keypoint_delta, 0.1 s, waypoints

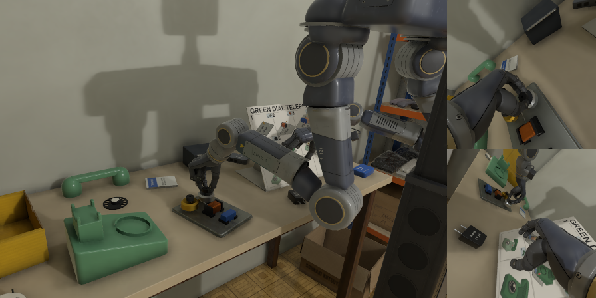R 265 376 975, -34 93 12, -92 -30 -23, 63, tips 14 7 125, 24 85 125, 6 86 126, -9 40 66, -21 39 59. L -29 435 843, 1 100 -1, 68 -1 -73, 17, tips 16 -32 124, 23 -63 125, 7 -64 125, -9 -40 60, -21 -40 54. Base. Camera 489, 2 34 94, 100 -5 0

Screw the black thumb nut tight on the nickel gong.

R500500500504501501496498499t500500500i500501500m500501500r500500500l501501500 L500500500475500506519500495t498489497i499503499m499506498r499500497l500499497 B500500500
